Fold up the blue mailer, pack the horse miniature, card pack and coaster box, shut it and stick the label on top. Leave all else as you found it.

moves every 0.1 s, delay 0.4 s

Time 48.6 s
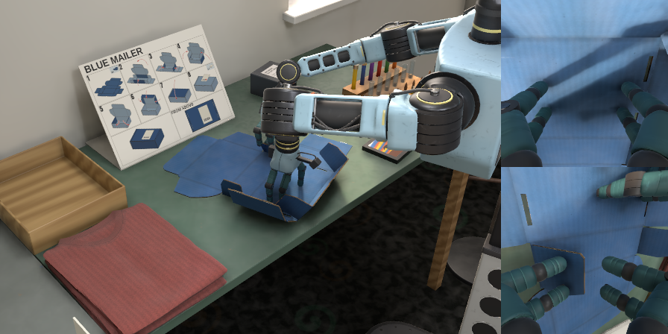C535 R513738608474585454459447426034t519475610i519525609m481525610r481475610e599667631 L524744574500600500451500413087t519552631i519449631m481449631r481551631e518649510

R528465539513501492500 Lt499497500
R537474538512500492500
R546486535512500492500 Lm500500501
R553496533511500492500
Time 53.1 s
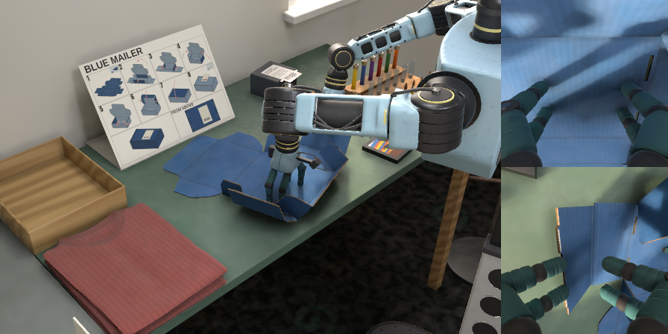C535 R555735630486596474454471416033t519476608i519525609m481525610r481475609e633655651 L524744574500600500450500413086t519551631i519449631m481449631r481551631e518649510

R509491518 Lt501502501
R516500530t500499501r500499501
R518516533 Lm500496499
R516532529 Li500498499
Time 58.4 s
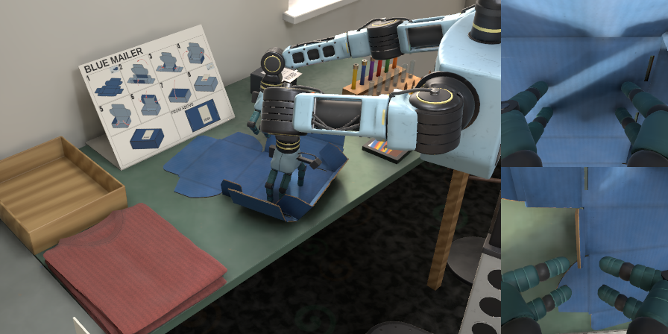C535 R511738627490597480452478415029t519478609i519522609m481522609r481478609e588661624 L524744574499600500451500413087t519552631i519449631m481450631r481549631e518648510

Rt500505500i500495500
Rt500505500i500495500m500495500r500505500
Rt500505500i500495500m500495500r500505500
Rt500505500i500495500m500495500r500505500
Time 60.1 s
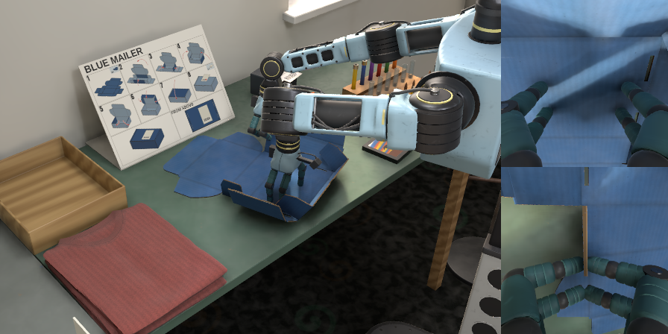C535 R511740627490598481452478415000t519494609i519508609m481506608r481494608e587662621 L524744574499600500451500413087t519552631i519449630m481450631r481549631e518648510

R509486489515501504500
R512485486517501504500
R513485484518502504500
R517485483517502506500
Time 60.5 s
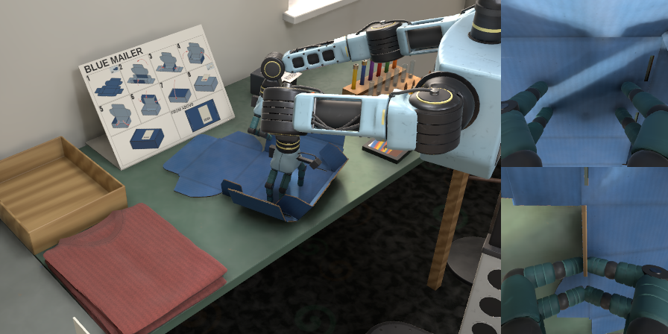C535 R511740627489598483452480415000t519494608i519507608m481505607r481495607e589662623 L524744574499600500451500413087t519552631i519449630m481450631r481549631e518648510

R521487483515502510500
R525489482513501513500
R527492482511500515500
R529497482510500516500
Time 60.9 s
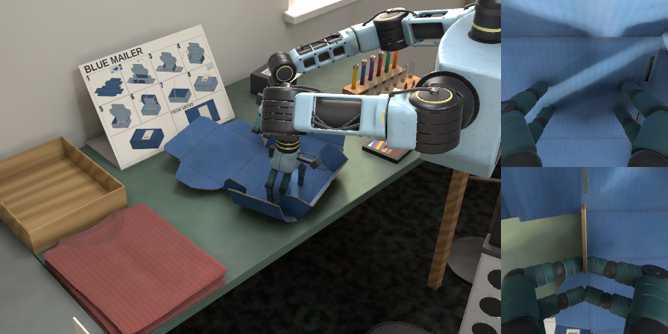C535 R514736624484599501452493413000t519494609i519507609m481505607r481495607e594657632 L524744574499600500450500413087t519552631i519449630m481450631r481549631e518648510

R529501482509500517500
R529506481508500516500e521506511
R527511482508499515500
R522512484506499512500
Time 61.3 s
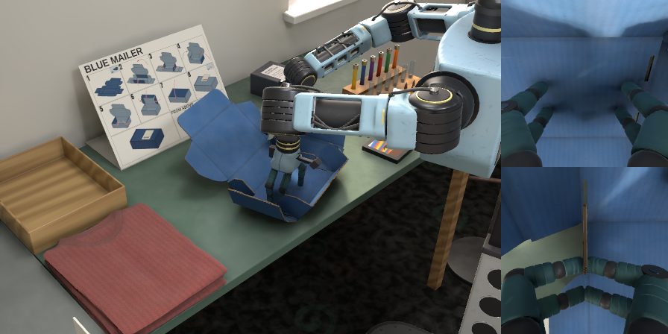C535 R521732619470594518450501413000t519494609i519507609m481505607r481495607e603654640 L524744574499600500450500413087t519552631i519449630m481450631r481549631e518648510

R515512489
R508509493502500504500
hold
Rt500507495i500489490
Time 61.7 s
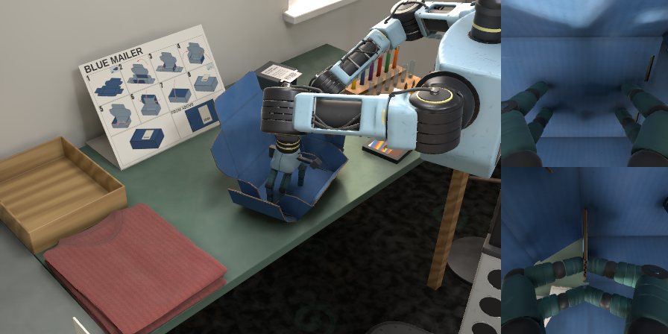C535 R528733615456586525450500413000t519494609i519507609m481505607r481495607e608655643 L524744574499600500450500413087t519552631i519449630m481450631r481549631e518648510

R501503499
hold
hold
hold
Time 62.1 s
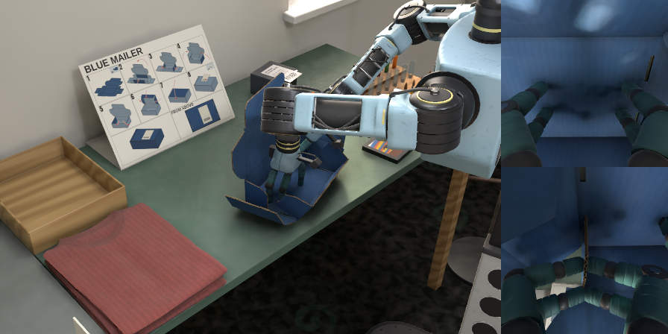C535 R531735613450582528451500413000t519494608i519507609m481505607r481495607e610658643 L524744574499600500450500413087t519552631i519449630m481450631r481549631e518648510

hold
L499492493t500494501i500507501m500508501r500494501
L498473490500499499500t500490501i500513501m500513501r500488501
L499454489t500489501i500517501m500518501r500485501e489469481
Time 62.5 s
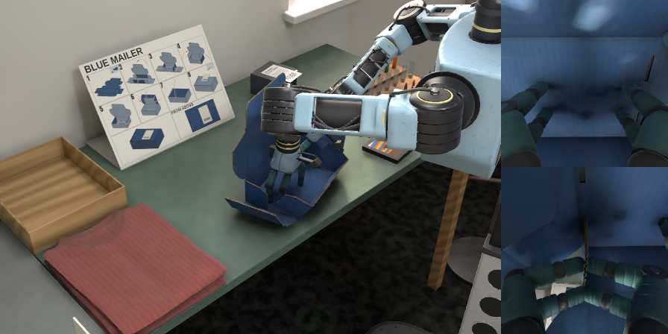C535 R531735613450582528451500413000t519494608i519507609m481505607r481495607e610658643 L524744574499600500450500413087t519552631i519449630m481450631r481549631e518649510

L500442488t500490500i500515500m500515500r500486500e489462479
L497447482t500491499i500512499m500512497r500488498
L491458474t500498492i500503487m500502485r500497485
L483472464t500491482i500505482m500503482r500496482
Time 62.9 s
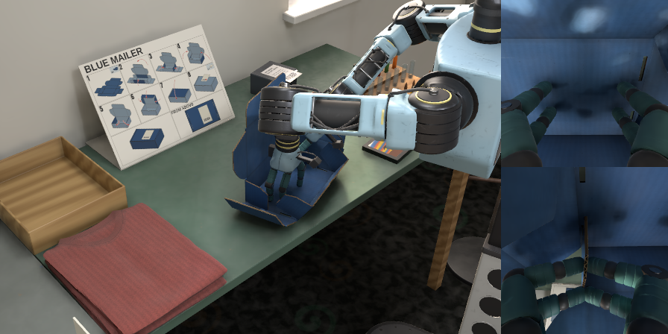C535 R531735613450582528451500413000t519494608i519507608m481505607r481495607e610658643 L523741573500600500451500413073t519545632i519456631m481458631r481542632e517648509

L478485456t500492483i500503483m500502484r500498484
L477499457t500492487i500505488m500504489r500496489
L481511463t500501498i500497499m500499499r500502499
L488525475t500499500i500503499m500504498r500496498e498510486
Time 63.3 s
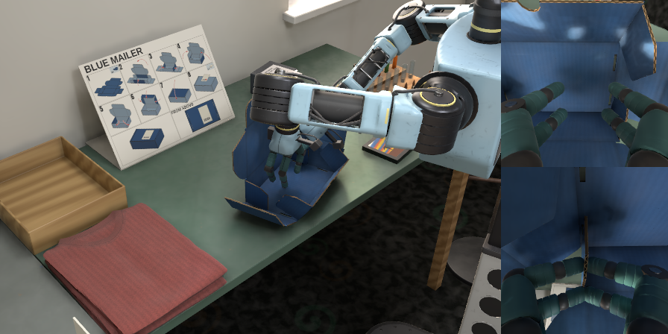C535 R531735612450582528451500413000t519494608i519507608m481505607r481495607e610658643 L522726568500600501451500413051t519536627i519469626m481470625r481530625e514637501

L494536486t500498497i500502497m500502497r500498497e500515501
L498544494t500497497i500503497m500502497r500498497
L500545498t500494496i500505496m500505497r500495497
L502534501t500490498i500509498m500510499r500491498
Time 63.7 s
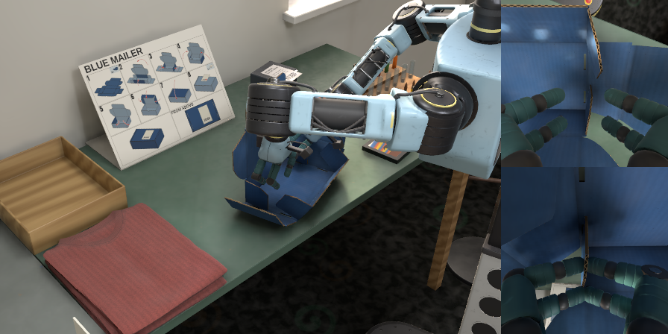C535 R531735612450582528451500413000t519494608i519507608m481505607r481495607e610658643 L515725556500600501451501413041t519529613i519471613m481472613r481528613e512635489

L504520504t500490499i500509499m500510499r500490499
L505509507t500495499i500506499m500505499r500494499
L506503508t500496500i500505500m500504500r500495500
Lt500498499i500503498m500503498r500498498
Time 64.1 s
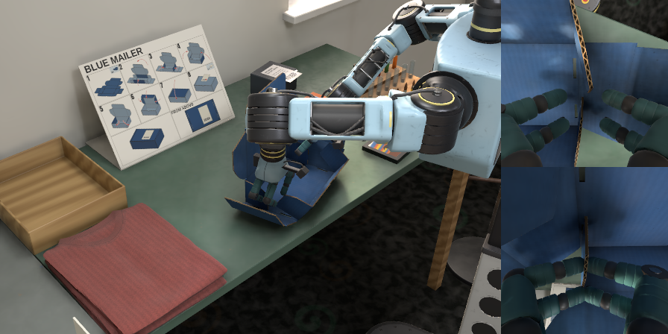C535 R531735612450582528451500413000t519494608i519507608m481505607r481495607e610658643 L514738554501600500451500413032t519524610i519476610m481476610r481524610e512640489

Lt500498500i500503500m500502500r500498500
Li500503499m500502499r500497499
Lt500497499i500504498m500504498r500495498
Lt500496497i500506496m500506496r500493496
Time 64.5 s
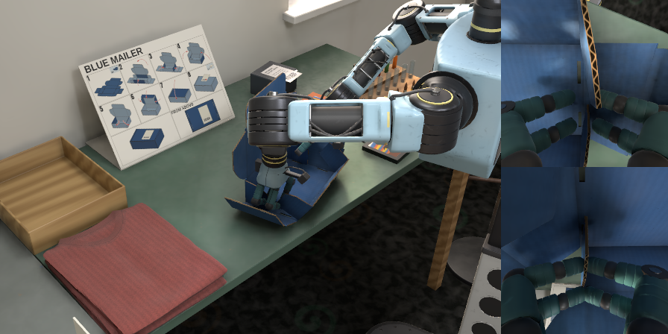C535 R531735612450582528451500413000t519494608i519507608m481505607r481495607e610658643 L516742556500600500451500413015t519515609i519484609m481485609r481515609e513643493

L500501500t500496498m500506497
L498504501497500502500t500497499i500504498r500496498
L495509503494500503500t500498500i500503500m500503500
L493513503492500505500t500498500r500497500
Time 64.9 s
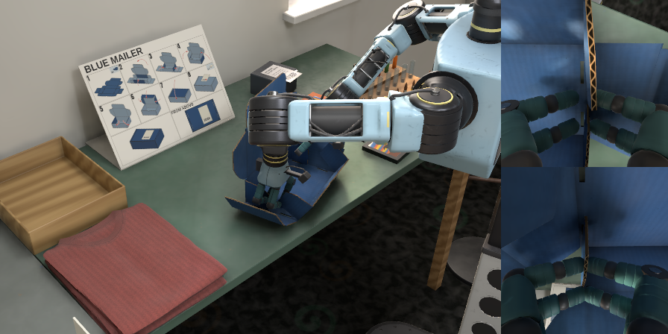C535 R531735612450582528451500413000t519494608i519507608m481505607r481495607e610658643 L516742556500600500451500413010t519513608i519488608m481488607r481512608e513643493

Rt500506497i500488490 L493515503491500505500t500498500i500502500m500503500
L494517503490500506500i500502500r500497500
L495518502490500506500r500497499
L496519501492500505500
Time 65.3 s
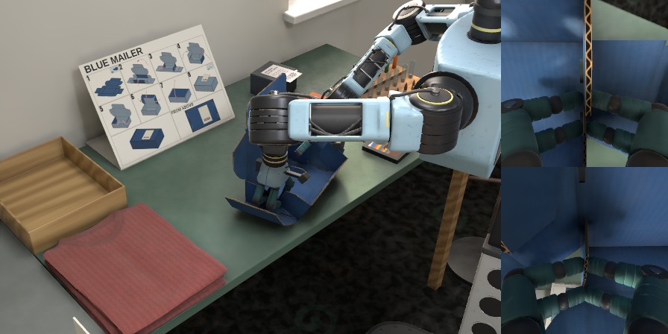C535 R532735612450582528451500413000t519494608i519507608m481505607r481495607e610658643 L515743556499600497451497413001t519510607i519492605m481492605r481508605e513644495

L498519500t500498499
L499515499497500502500
hold
Lt500499500m500501501
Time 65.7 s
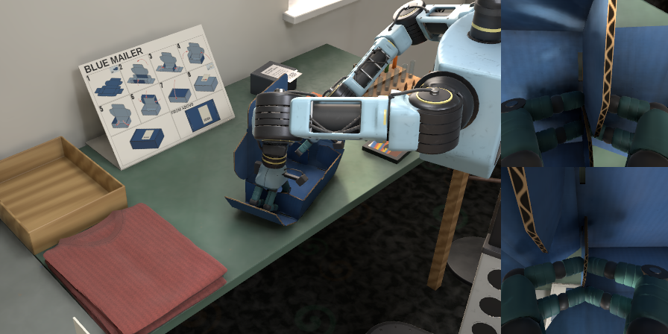C535 R532736612450582528451500413000t519494609i519507609m481505607r481495607e610658643 L513748557493599487452485414000t519509607i519493606m481493605r481508606e515647502

hold
hold
hold
Rt500503498i500494495m500496497r500504497
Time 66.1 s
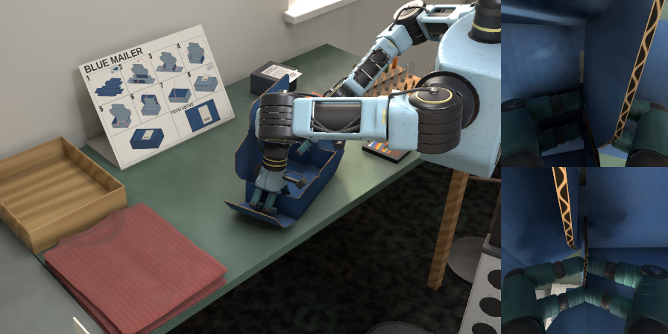C535 R532736612450582528451500413000t519494609i519507609m481505607r481495606e610658643 L512750558491598484452481414000t519508606i519493605m481494605r481508606e517650506

Rt500500501i500501500m500499500r500500501
Rt500498500i500502500m500502500r500498500
Rt500496500i500504500m500504500r500496500
Rt500489499i500510499m500510500r500489501
Rt500485499i500515500m500514501r500482503
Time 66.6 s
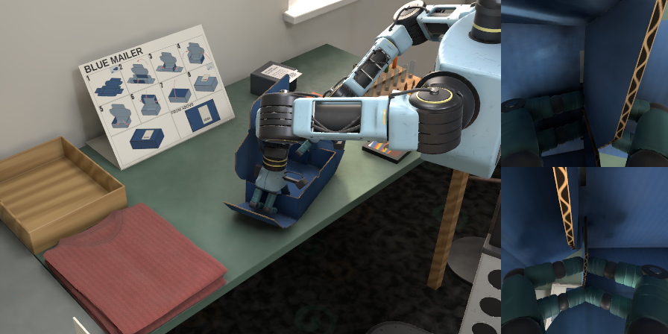C535 R532736612450582528451500413000t519494609i519507609m481506607r481495606e610658643 L512750558491598483452481414000t519508606i519493605m481494605r481508606e517650506

Rt500488500i500511500
Rt500494500i500506500r500491502
Rr500497501
hold
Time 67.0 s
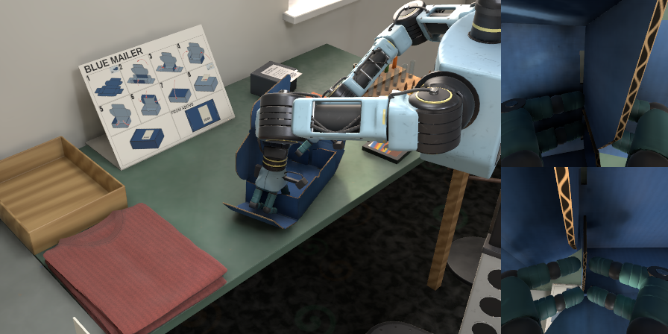C535 R532736613450582528451500413012t519486609i519514609m481512608r481489607e610658643 L512750558491598483452481414000t519508606i519493605m481493605r481508606e517650506

R503489498t500498501i500502501m500503501r500498501 L500506498498500501500
R509470496 L500505498493500504500
R516459497494498497500r500498500 L500505498489500506500e510512518
R522463502485496493500t500499500 L500504497486500508500
R526473508476495489500i500501500m500501500 L500504497485500509500
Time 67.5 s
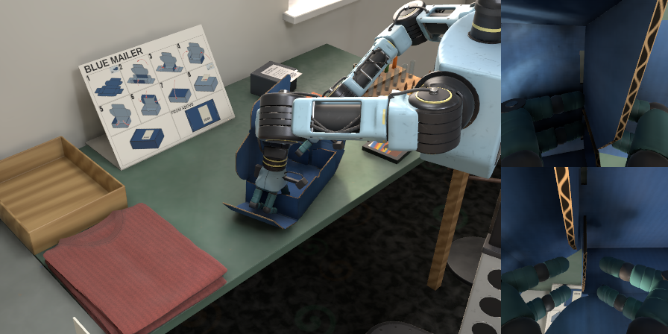C535 R532736613450582528451500413029t519477609i519523609m481522609r481477609e610658643 L512750558491598483452481414000t519508606i519493605m481493605r481508606e517650506

R527481511470494487500 L499504497484500509500
R527485513467493487500 L500504497486501508500
R526486513466493487500
R524487514466493487500
